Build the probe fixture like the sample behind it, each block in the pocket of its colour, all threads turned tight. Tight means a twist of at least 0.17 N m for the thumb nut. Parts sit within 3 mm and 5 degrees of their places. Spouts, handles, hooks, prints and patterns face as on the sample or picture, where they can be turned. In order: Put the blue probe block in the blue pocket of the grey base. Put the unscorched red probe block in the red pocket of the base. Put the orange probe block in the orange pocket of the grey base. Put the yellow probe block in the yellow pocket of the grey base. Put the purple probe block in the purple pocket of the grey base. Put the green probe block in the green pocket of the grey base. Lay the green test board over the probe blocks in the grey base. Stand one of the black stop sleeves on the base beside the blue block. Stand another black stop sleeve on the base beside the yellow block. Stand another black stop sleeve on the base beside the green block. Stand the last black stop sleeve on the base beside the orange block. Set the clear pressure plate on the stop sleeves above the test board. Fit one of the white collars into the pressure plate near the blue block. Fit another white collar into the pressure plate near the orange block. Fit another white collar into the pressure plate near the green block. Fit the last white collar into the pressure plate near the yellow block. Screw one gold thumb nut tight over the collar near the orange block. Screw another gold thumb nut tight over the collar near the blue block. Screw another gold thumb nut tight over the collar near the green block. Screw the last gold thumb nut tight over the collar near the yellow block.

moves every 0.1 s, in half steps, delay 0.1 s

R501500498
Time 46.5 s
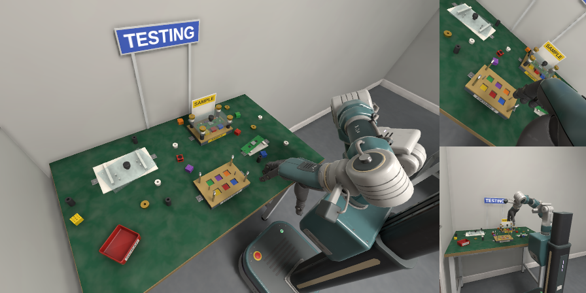C548 R549611312500600500438500579096t515488623i521606624m504606625r487607622l472604602e602580364

hold
Ri501500500r500489501l500498501
Ri502500500m501500500r500458494l502476507
Ri502500500m502500500r502437467l506446496
Rm502500500r503450448l507440468
Rl505462455
Rl501489465
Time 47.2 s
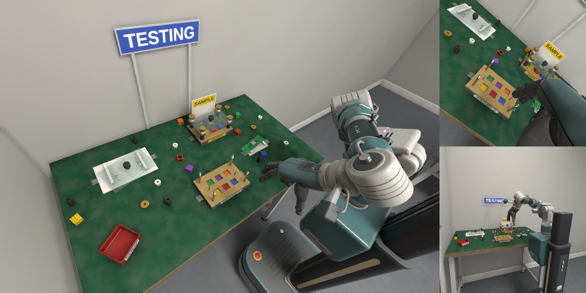C548 R549611312500600500438500579096t515488623i523605624m506606625r489542590l477549597e602580364

Rl500500486
Rr500501495l500501494
R501496498
R501488498e500488500
R501476498e500476500
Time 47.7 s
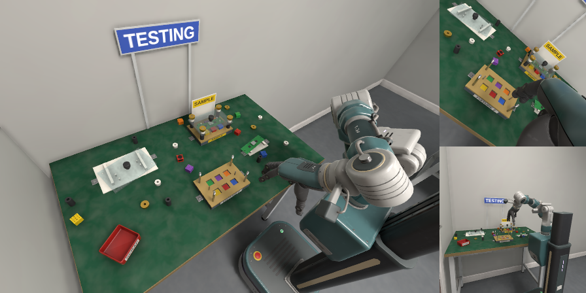C548 R549611312500600500438500579096t515488623i523606624m506606625r490540568l478538561e602580364

R503464500e500462500
R503454500e500456500
R501444498e503452497
R503446497e501454496
R503452497e501456498
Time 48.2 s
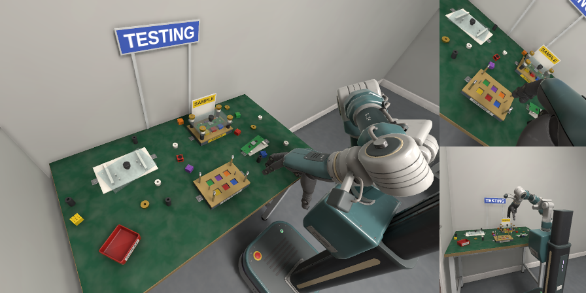C548 R549602312500600500438500579096t515488623i523606624m506606625r490540566l479539560e603571363

R501456498e500456500
R501458498e500456500
R501458498e500456500
R501456498e500456500
R501456498e500456500
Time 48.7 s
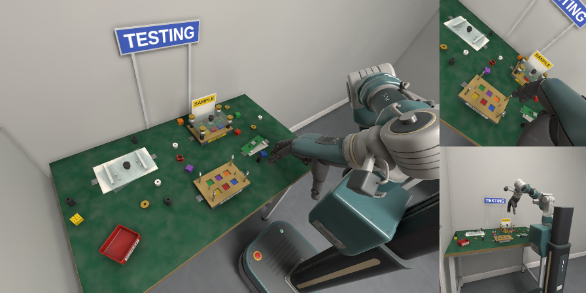C548 R549589312500600500438500578096t515488623i523606624m506606625r490540566l479539560e603560363

R501456498e500456500
R501456498e500456500
R501456498e500456500
R503458500e499456502
R504456498e499456502
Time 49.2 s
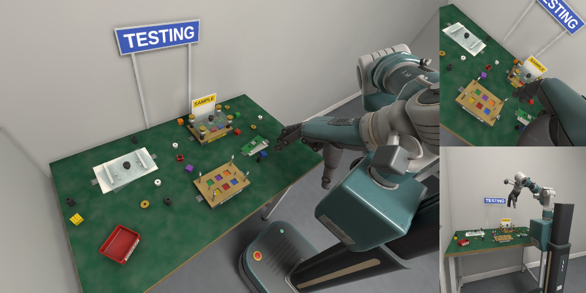C548 R549578312500600500438500579096t515488623i523606624m506606625r490540566l479539560e603549363

R501454498e500454500
R501454498e500454500
R501456498e500454500
R503464497e497456503
R501474498e497464503
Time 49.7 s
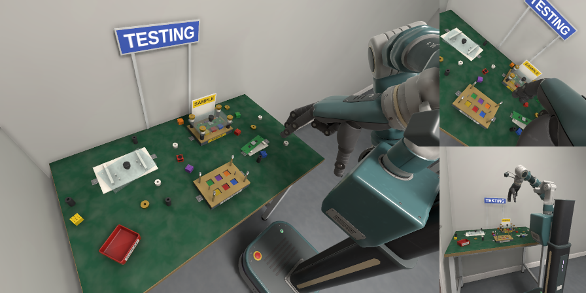C548 R549568312500600500438500578096t515488623i523606624m506606625r490540566l479539560e603537363

R501488498e497480503
hold
hold
R505512522500504500500t500501500i500497501m500499500e520492517
R505526546500506500500t500506501i500490501m500493500e541482532
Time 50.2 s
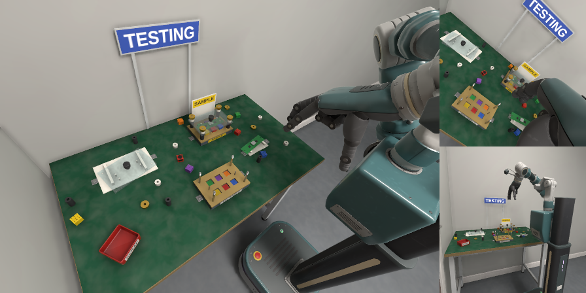C548 R549564312500600500438500579096t515488623i523606624m506606625r490540566l479539560e602533364

R507542575500508500500t500512501i500486501m500488500e560474544
R509550584502510501500t500515501i501488500m500488500e570474544
R511558591502510501500t500512500i501489500m500488500e555488555
R513560590500510500500t500511500i500489500m500488500
R514564588500510500500t500513500i500489500m500488500
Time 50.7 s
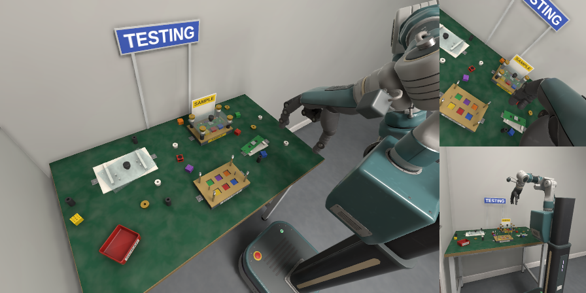C548 R550574330500600500444500583072t515504624i524588626m506592625r490540566l479539560e615528374

R515566587500510500500t500513500i500489500m500488500
R518568584500508500500t500510500i500495500m500490500
R519568582500508500500t500502500i500496500m500495500
R520570578502510501500t500502500m500497500
R520574575503510500500t500506499i499494499m500496499r500500499l500501499
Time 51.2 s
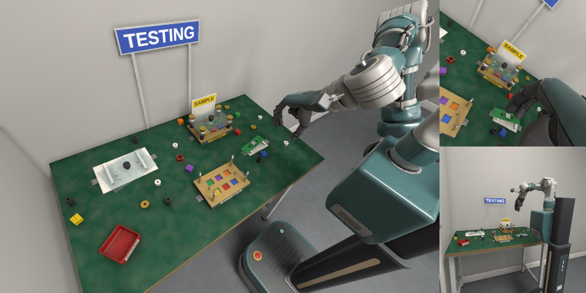C548 R554592352500600499450501587042t515519624i524575626m506575625r490540566l479539560e621534393

R520576572501510498500t500501500i500499500m500499500r500500499
R520580572500510500500i500501500r499500500e521532549
R521582568500510500500t500498500r500500501l501500501
R521586565502508501500
R520588559503508500500
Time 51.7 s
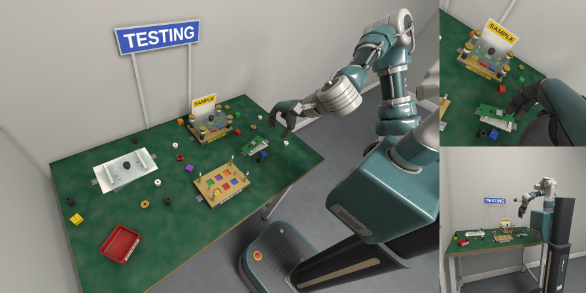C548 R559609370500600499457501591038t515520624i524573625m506573625r490540566l478539559e626542406

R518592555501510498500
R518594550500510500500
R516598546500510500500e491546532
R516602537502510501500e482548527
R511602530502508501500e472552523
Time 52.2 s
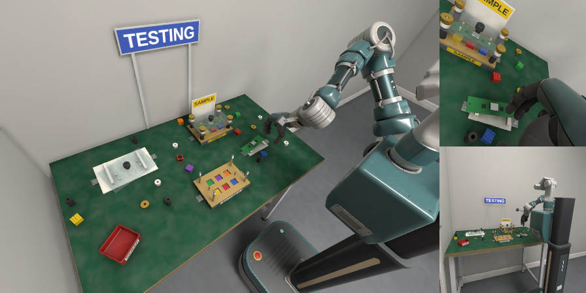C548 R565635386500600499466501594039t515520624i524574625m506573625r490540567l479539560e626554416

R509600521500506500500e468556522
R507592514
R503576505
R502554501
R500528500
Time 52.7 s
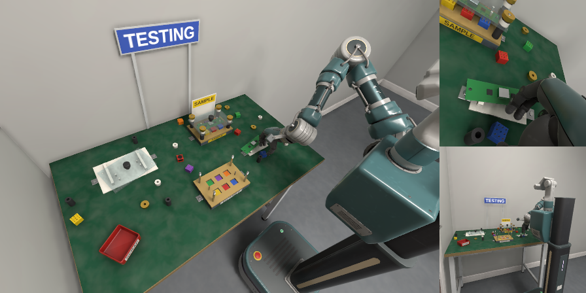C548 R567659391500600499470501595039t515520624i524574625m506573625r490540567l479539560e618567421

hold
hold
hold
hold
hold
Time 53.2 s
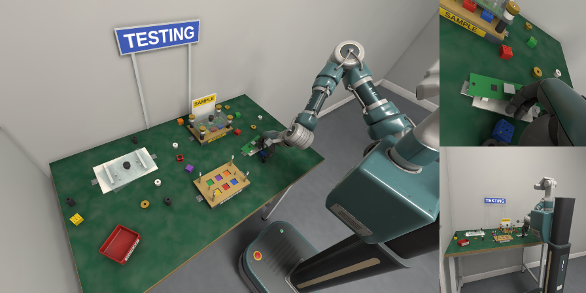C548 R567663392500600500470500595039t515520624i524574625m506573625r490540567l479539560e617570422

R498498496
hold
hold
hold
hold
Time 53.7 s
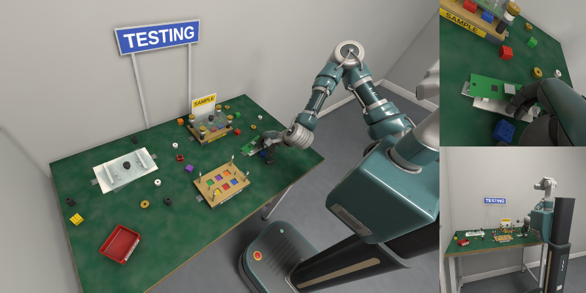C548 R567663391500600500470500595039t515520624i524574625m506573625r490540567l479539560e617570422

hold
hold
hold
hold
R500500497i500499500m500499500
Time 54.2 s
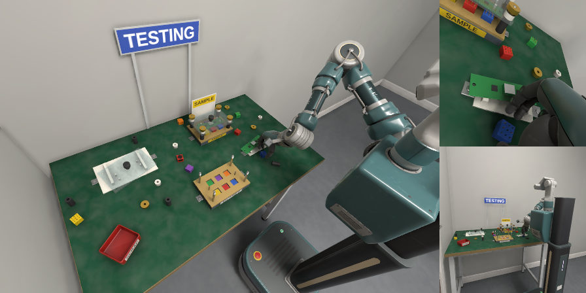C548 R567663391500600500470500595039t515520624i524574625m506573625r490540567l479539560e617570422

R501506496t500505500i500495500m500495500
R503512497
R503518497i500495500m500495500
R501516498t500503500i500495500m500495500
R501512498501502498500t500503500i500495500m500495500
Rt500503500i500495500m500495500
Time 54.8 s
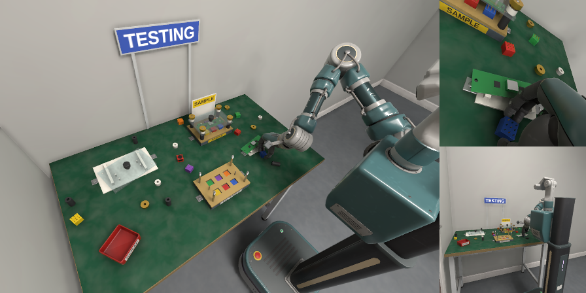C548 R567666391500600500470500595027t515525624i524567625m506567625r490540567l479539560e616572422

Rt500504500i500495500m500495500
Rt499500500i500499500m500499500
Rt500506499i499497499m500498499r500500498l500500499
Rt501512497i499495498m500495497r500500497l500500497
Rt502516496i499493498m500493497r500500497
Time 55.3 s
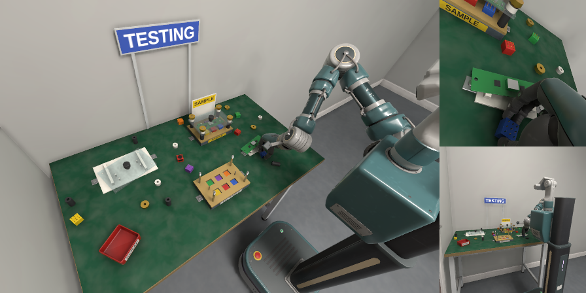C548 R568666391501600500470500596022t515526624i524563626m506563626r490540566l479539560e615573422

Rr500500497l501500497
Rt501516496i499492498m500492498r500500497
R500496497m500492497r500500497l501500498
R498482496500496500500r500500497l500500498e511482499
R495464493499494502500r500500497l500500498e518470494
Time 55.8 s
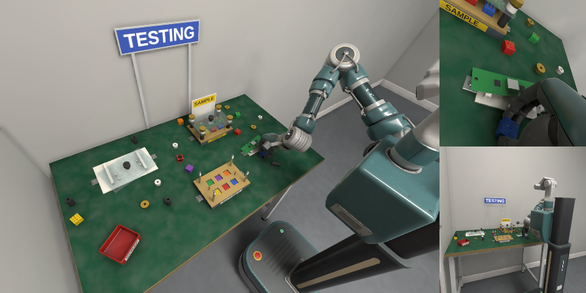C548 R568667391501600500470500596019t515528624i524562626m507562626r490540562l479539556e615573422

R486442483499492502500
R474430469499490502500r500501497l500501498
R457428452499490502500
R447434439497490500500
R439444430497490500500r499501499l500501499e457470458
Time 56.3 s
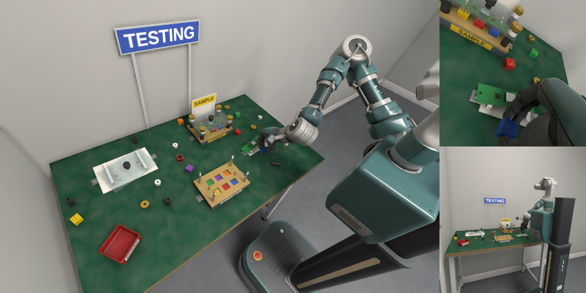C548 R564655387500600499465501594019t515528624i524562626m507562625r491540558l479540553e617564419

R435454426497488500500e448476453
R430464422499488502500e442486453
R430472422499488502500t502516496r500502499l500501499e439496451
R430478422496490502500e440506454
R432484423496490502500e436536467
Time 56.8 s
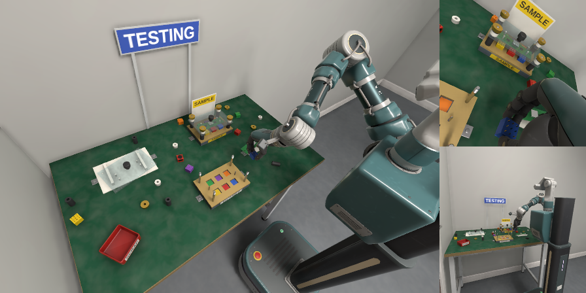C548 R546642368499600497455502589019t515528624i524562626m507562625r490542556l478542551e603559407

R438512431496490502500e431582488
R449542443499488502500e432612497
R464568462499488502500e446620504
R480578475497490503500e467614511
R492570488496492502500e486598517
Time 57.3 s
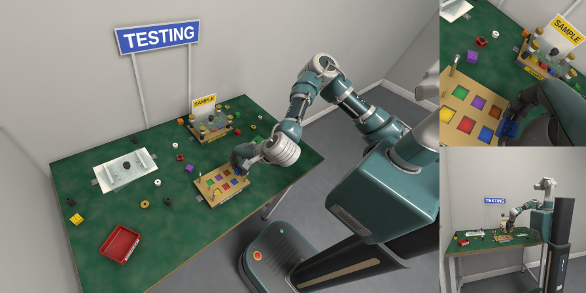C548 R531647352500600495446504584019t516528624i524562626m507562625r490543556l478542551e587578402

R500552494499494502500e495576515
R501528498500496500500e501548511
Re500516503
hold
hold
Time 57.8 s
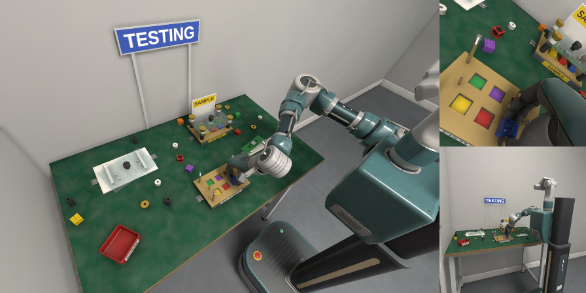C548 R530659351500600493442505582019t516528624i524562626m507562625r490543556l478542551e585594404

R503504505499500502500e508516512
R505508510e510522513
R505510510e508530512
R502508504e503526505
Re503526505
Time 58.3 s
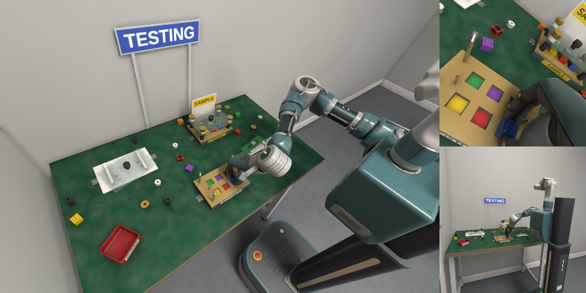C548 R531660352499600492442506582019t516528624i524562626m507562625r490543556l478542551e586597406

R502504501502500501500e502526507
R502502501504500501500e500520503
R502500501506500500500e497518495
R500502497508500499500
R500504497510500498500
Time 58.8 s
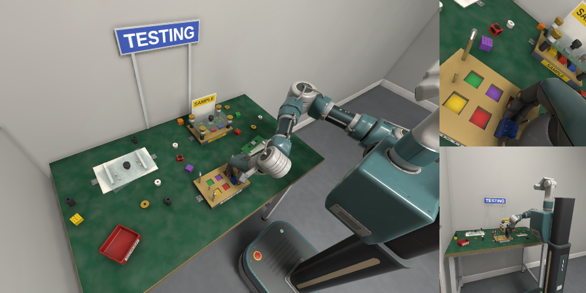C548 R531661353499600495442504581019t516528625i524562626m507562625r490543556l478542551e586603407

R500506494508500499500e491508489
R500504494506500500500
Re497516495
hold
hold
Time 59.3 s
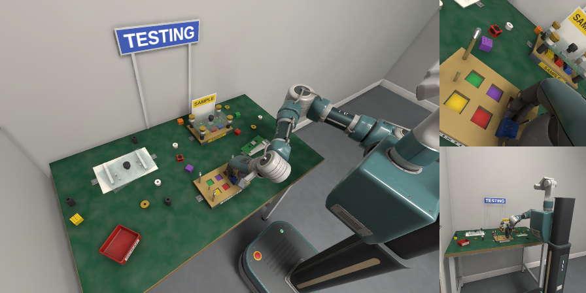C548 R531661352499600500442500582019t515528625i524562626m507562625r490543556l478542551e584604404

hold
Rt502512496i499495498m499495498
R501502498500498500500t501504499i500498499m500498499
Rt500499500i500501500m500501500
Rt500499500i500501500
Rt500498500i500502500m500502500
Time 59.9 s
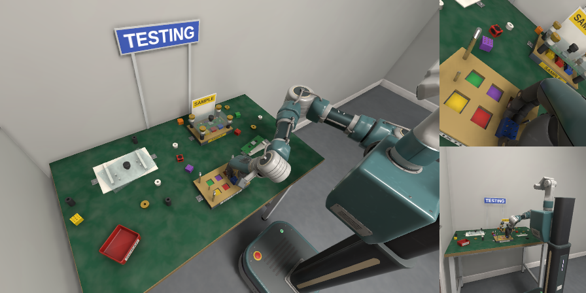C548 R531661352500600500442500581021t515527624i524563625m507563625r490543556l478542551e585605405

Rt500498500i500502500m500503500
Rt500494500i500507500m500507500r500499501l500499501
R500496497t500490500i500510500m500511500r500499502
R501482498t500490500i500510500m500508500r500498506l501498505
R501468498t500496500i500504500r500499504l500499503
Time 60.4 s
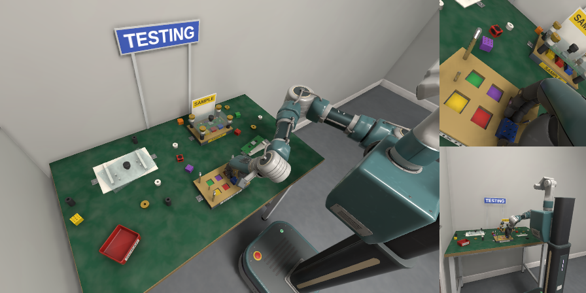C548 R531661352500600500441500581034t515521624i524570625m507570625r490542557l478541551e584605404

R503474497t500502500m499500500l501499506
Ri500498500r500498503
R501498498t500503500i500499500m500499500r500498503l501499504
Rr500499503
Rr500500502
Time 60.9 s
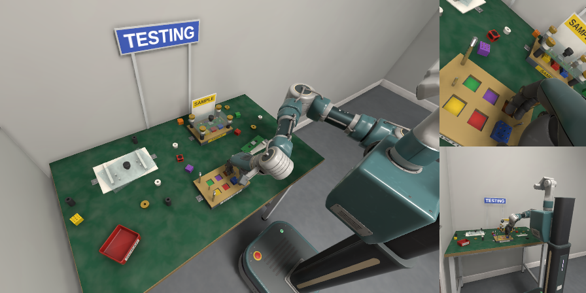C548 R531657352500600500441500581039t515520624i524573625m506574625r490539563l479539559e584603405

hold
Rr500501501
Rr500501501
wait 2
R501500498t500499500i500502500m500499500
Rt500493502i499510502m499492496
Rt499481501i495521501m498478480
Rt500473499i494525499m499473461
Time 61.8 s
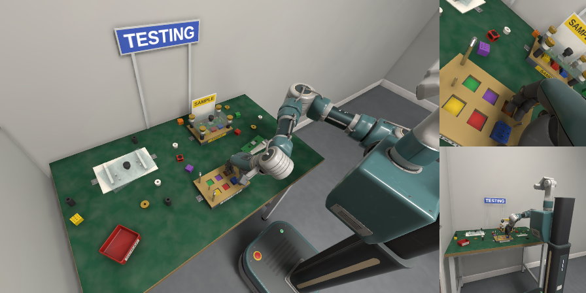C548 R531657352500600500441500581041t515518625i524577626m506571624r490540566l479539559e585603405

Rt500476497i494521496m501481457
Ri496511497
Rm501499489
Rm500500497
hold
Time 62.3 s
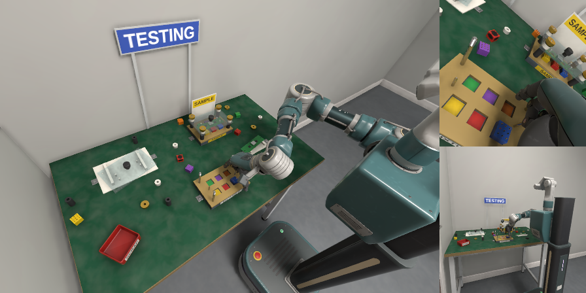C548 R531657352500600500441500581071t515489623i516606624m506543576r490540566l479539559e585603405

R501500498m500500499
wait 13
R503478503500512500500t500509502i499497501
R503456508499524502500t500514502i499492502
R503438518497532503500t500516501i500489501e503430500
R505436531499532504500t500511500i500488501e511400502
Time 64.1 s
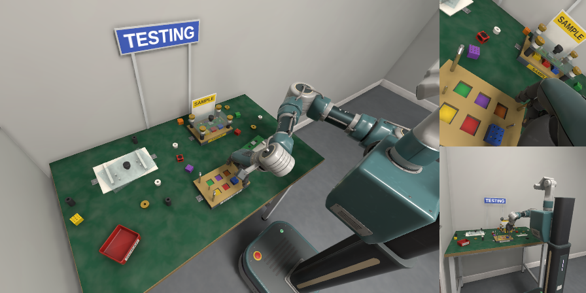C548 R531651353499600499450500587058t515499625i515599625m506543574r490540566l479539559e584602404

R508440549499532504500t500510500i500490500e528396513
R512452560497532503500t500512500i500489500e537416518
R513464571499532504500t500513500i500490500e541432522
R512478576499532504500i500490500e541448522
R512492579500532503500t500502500i500490500e541458522
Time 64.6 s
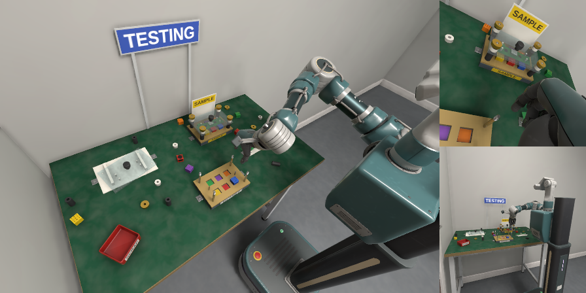C548 R533639368494600499477500597031t515517625i515582626m506543574r490540566l479539559e591580407

R513502580500532503500t500501500i500495500e536478523
R513510580500532503500i500497499
R512516579499532504500t501507499i501493499m500500498r500500499l500500499
R512520579500532506500t500501500i500497500m500501500r499500500l500500501
R512522576502532504500t500506499i500493499m500500499r500500499l500500499
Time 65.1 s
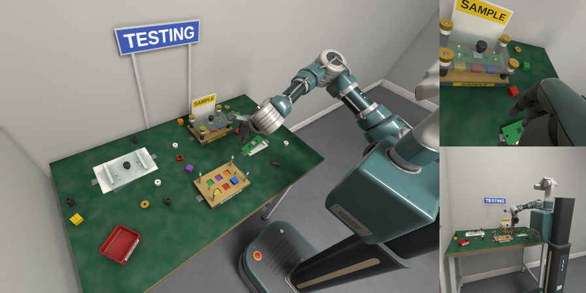C548 R536641388491600500505500600021t515522624i516571625m506543573r490540565l479539559e600576414

R512526576502532504500t499498500i499502500m500500501r500500501l500500501
R512528576502532504500t500498500
R511532573502532504500e518520518
R511536570502532504500
R509540566502532504500
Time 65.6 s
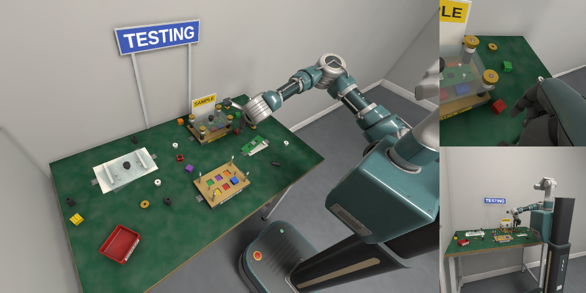C548 R539648408488599504532500595022t515521624i515572625m506543574r490540566l479539560e606581420

R509546563503532503500
R508552555503532503500
R508556543503530503500
R503552527502526504500
R501542511503520503500e485528495
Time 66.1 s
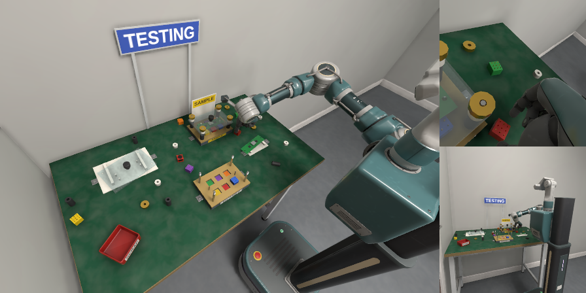C548 R541661423487599509557500582023t515521624i515573625m506543574r490540566l479539560e607590423

R500526500502512501500e487514494
hold
hold
hold
hold
hold
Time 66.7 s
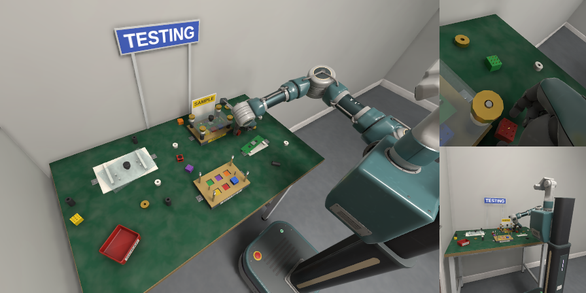C548 R541665424487599511562500578023t515521624i515573625m506543574r490540566l479539560e605593422

R498498496
hold
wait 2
R500504497t500503500i500498500
R498508499502502501500t500505500i500496500
Rt500505500i500496500
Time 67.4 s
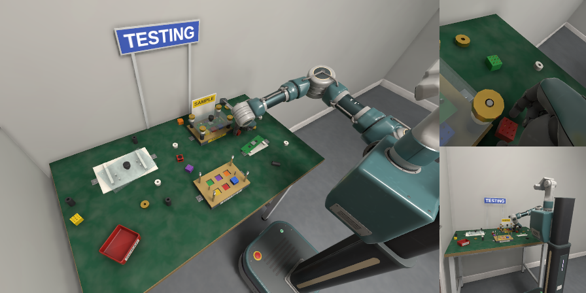C548 R541666423487599511562500578021t515522624i515572625m506543574r490540566l479539560e605593422

R498502499500502500500t500504500i500496500
R500500497t500504500i500496500
Rt500504500i500496500
Rt500504500i500496500
Rt500504500i500495500
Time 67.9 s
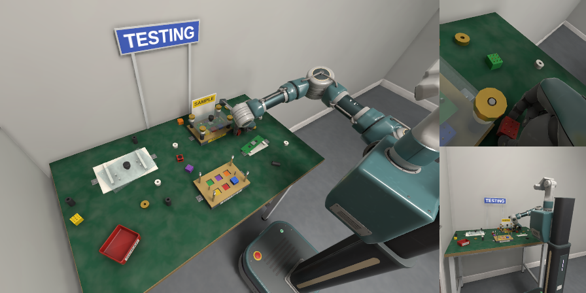C548 R541666423487599511563500577011t515529624i515566625m506543574r490540566l479539560e605594422

Rt500502499i500497499l500500499
Rt500507498i501492498m500500498r500500498l500500498
Rt501513496i502487496m500500497r500500497l501500497
R500496497500498500500t501515496i502486496m500500497r500500497
R501480496502486501500t501516495i502485495m500500497r500500497l501501497
R499458492502474501500m500500497r500500497
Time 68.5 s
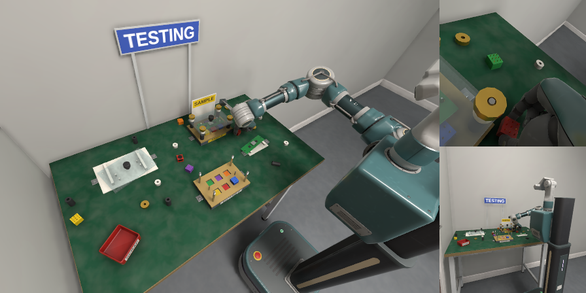C548 R541666423487599511562500578009t515530624i515564625m506544571r490540563l479539557e605594422

R495436478500466503500m500500497r500500497l500500498
R490426460499464502500t501515496m500500497r500500497l500500498
R488426440499464502500e507450492
R484434423500464500500m500500497r500501497l500501498
R480446412499464502500
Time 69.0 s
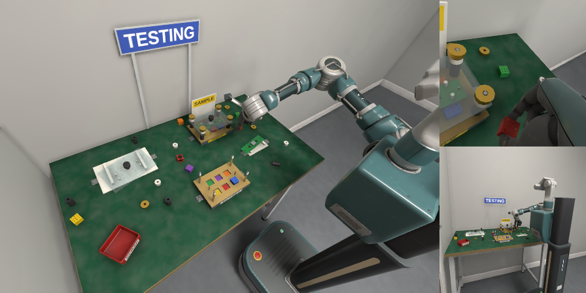C548 R539650415482598506537501593009t515530624i515564625m506544567r490540559l479540554e609584423

R478456405499466502500m500500497l500501498
R478470402499466502500m500501498r499501499
R478480400499464502500e467482471
R477486398499464502500
R477486398499466502500m500501499r500502499l500501499
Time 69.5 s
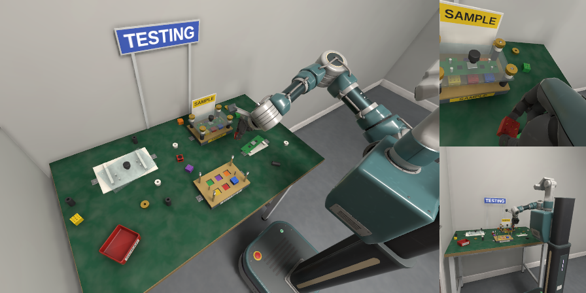C548 R533641391480598499507502600009t515530624i515564625m507545563r490541557l478541552e604578417

R477490398499466502500
R477492398499464502500
R477500398499464502500e458516469
R478510400497464500500e455534469
R477526404497466500500e457540471
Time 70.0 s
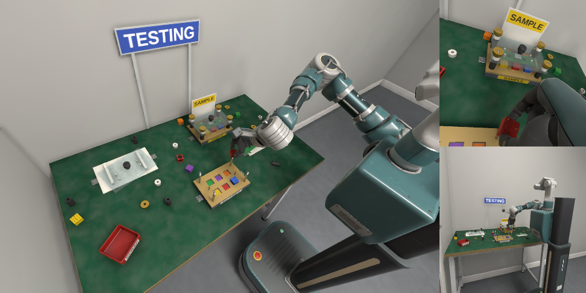C548 R527640365481598492476503597010t515530624i515564625m507546562r490543556l478542551e593577409

R479540411496466502500e460552473
R483558425499464502500e468586488
R488568443499466502500e479600497
R493566468499472502500e493588505
R498552487499478502500e505568512
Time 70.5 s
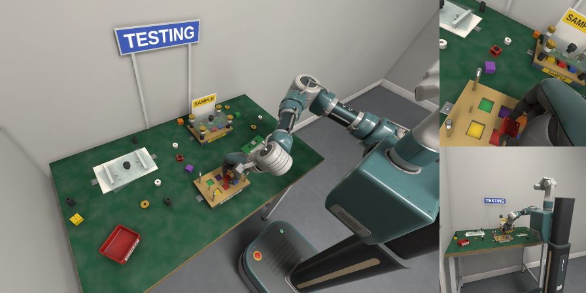C548 R523651347484598486451505587010t515530624i515564625m507546562r490543556l478542551e584594403

R501532498499488502500e509546511
hold
R501500498
hold
hold
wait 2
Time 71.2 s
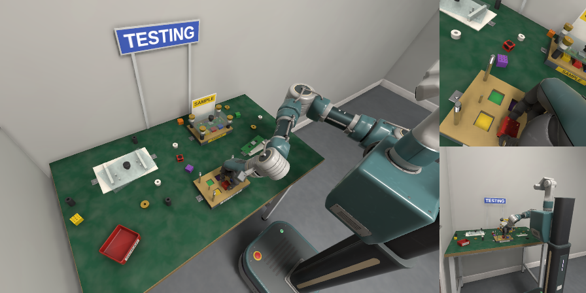C548 R522658345485597483442505582010t515530624i515564625m507546562r490543556l478542551e585603405

R500500500
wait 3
R504504501e503512503
R506510502498502499500e505522504
R506512502e506530505
R502508501e503528500
R502504501e505516504
